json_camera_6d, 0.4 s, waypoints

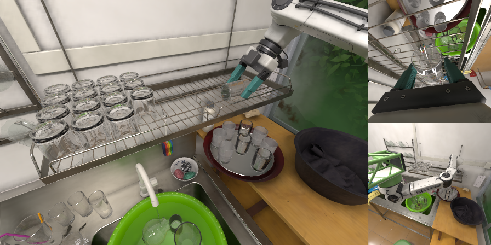R 183 -117 536, -49 73 48, 38 67 -64, 71. Base. Head -15 38. Camera 1015, 0 -79 -62
{"arm": {"position": [0.183, -0.117, 0.536], "rotation": [0.784, 0.130, 0.608, 0.383, 0.670, -0.637], "gripper": 0.071}, "base": [0.000, 0.000, 0.000], "head": [-0.263, 0.663]}

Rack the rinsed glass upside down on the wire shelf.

{"arm": {"position": [0.178, -0.115, 0.536], "rotation": [0.889, -0.067, 0.453, 0.387, 0.637, -0.667], "gripper": 0.071}, "base": [0.000, 0.000, 0.000], "head": [-0.264, 0.662]}
